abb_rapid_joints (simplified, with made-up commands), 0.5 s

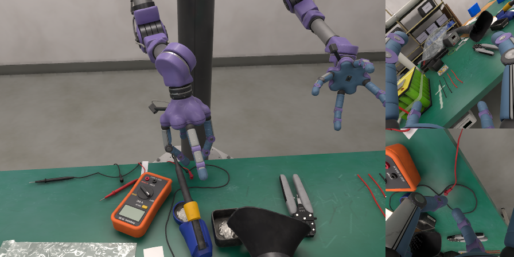R joints 16 -8 92 31 -106 -54, 656 -185 64, 34 8 -94, 2 100 9, 19, tips 0 -19 179, 146 0 157, 0 20 179, -146 0 158. L joints -14 31 98 132 -27 7, 626 316 156, 89 -46 -7, -45 -88 13, 195, tips 0 110 179, 110 0 179, 0 -110 179, -110 0 179. Camera 1329 -363 723, -76 20 -62, 25 97 0
T_ROB_R: MoveAbsJ [16.4,-7.6,91.7,30.6,-106.5,-53.6], v10, fine, tool0;
T_ROB_R: g_MoveTo 19.4;
T_ROB_R: Set_thumb [0.0,-19.2,178.6];
T_ROB_R: Set_index [145.5,0.0,157.2];
T_ROB_R: Set_middle [0.0,19.8,179.2];
T_ROB_R: Set_ring [-145.7,0.0,157.7];
T_ROB_L: MoveAbsJ [-13.6,31.1,98.1,132.2,-26.9,7.0], v10, fine, tool0;
T_ROB_L: g_MoveTo 195.4;
T_ROB_L: Set_thumb [0.0,109.8,178.8];
T_ROB_L: Set_index [109.9,0.0,178.8];
T_ROB_L: Set_middle [0.0,-109.9,178.8];
T_ROB_L: Set_ring [-109.9,0.0,178.8];

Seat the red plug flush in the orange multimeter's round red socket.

T_ROB_R: MoveAbsJ [17.7,-7.9,85.2,24.6,-99.4,-56.0], v80, fine, tool0;
T_ROB_R: Set_thumb [0.0,-20.0,179.5];
T_ROB_R: Set_index [145.6,0.0,157.1];
T_ROB_R: Set_middle [0.0,20.4,178.7];
T_ROB_R: Set_ring [-146.0,0.0,157.4];
